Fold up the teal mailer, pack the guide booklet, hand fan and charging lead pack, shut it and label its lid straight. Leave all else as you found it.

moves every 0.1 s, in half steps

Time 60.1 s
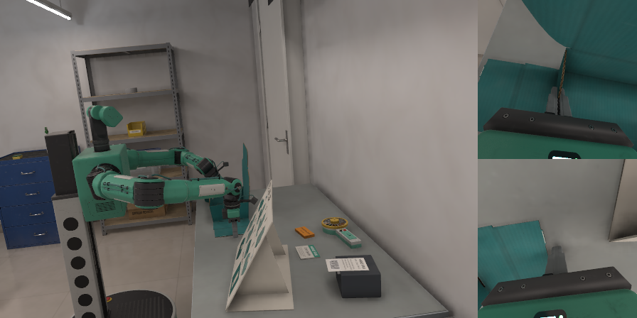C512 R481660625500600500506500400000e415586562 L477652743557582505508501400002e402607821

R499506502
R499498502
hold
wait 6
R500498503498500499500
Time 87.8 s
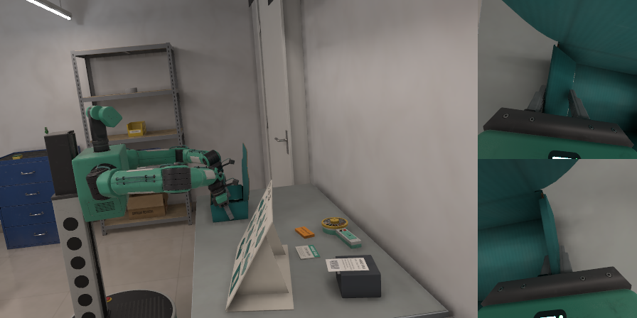C512 R477658675533594501506499400009e435583587 L473650740534594503507501400040e406605816

L500530523529500494500
L501518516518502496500
L501512508508500499500
hold
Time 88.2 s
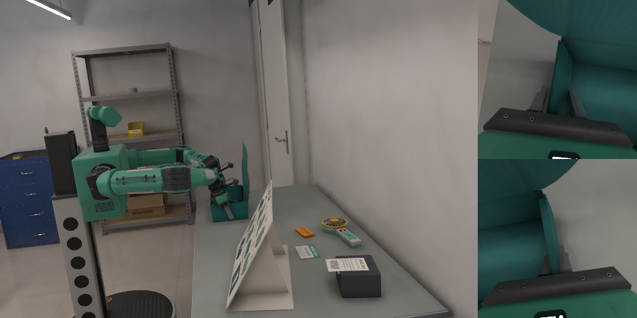C512 R477658675533594501506499400009e435583587 L473654743537592516506515401041e407604814

hold
hold
L502504501502500501460
hold
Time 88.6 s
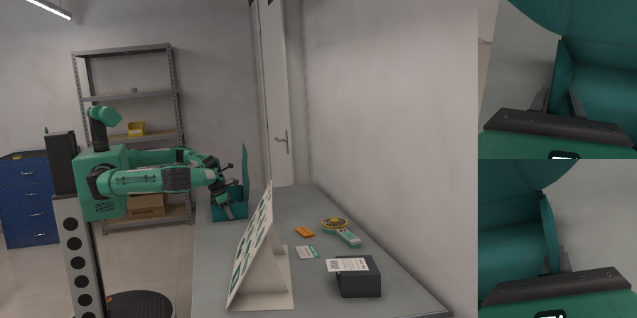C512 R477658675533594501506499400009e435583587 L473654743537591517507515401040e407604814

hold
hold
L502506494502500501500
L502506494497498500500e500498500
